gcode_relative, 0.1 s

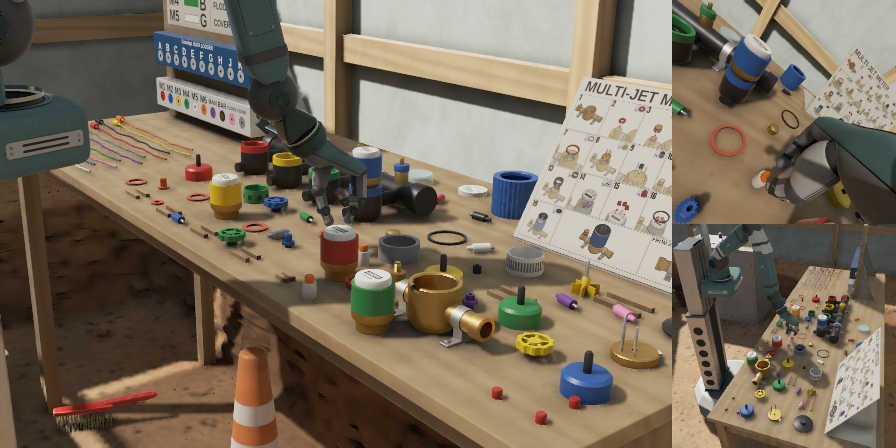R 494 -239 62, 0 0 -100, 86 -51 0, 8, tips 15 29 124, 16 61 125, 6 43 74. Base. Camera -555 -1088 504, 73 60 -32, 63 -77 1

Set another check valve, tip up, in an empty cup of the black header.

G91 G1 X0.1 Y-0.3 Z-4.6 A0.0 B0.0 C0.0 S0.0
M100 (thumb) 0.7 9.2 -2.8
M100 (index) 1.6 -9.4 -3.5
M100 (middle) 0.1 0.0 -2.5
